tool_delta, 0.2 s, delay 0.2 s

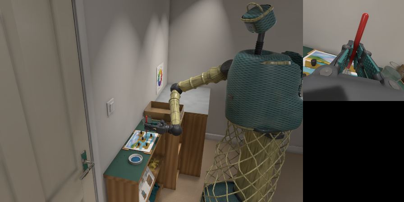R -28 818 1462, -96 0 28, 28 -4 96, 12. Camera 944, 0 38 92, 100 -1 0

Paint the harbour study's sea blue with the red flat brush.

R504504501500500506488
